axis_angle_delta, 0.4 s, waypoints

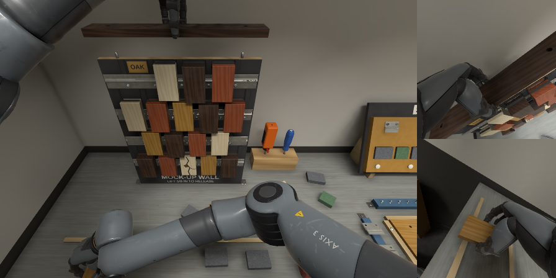R 321 318 37, -14 0 -99, 13 99 -2, 32, tips 18 13 124, 26 79 125, 6 45 64, -14 43 56. L 661 74 579, 0 0 -100, -100 0 0, 52, tips 17 -11 124, 27 -79 125, 6 -80 125, -16 -80 121. Base. Head 0 40. Camera 136 0 677, 77 0 -64, 0 -100 0

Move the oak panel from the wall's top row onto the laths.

right position: -0.1 0.1 -1.4; rotation: 0.78 0.19 -0.59 0.5; gripper: 1.7; thumb: 0.3 2.1 -0.3; index: -0.2 -2.1 -0.4; middle: 0.0 0.0 0.0; ring: 0.0 0.0 0.0
left position: 0.0 0.0 0.1; gripper: 3.7; thumb: 0.2 -2.8 -0.5; index: -0.1 1.6 -0.3; middle: 0.0 0.9 -0.2; ring: 0.0 0.4 0.0
base: 0.0 0.0 0.0
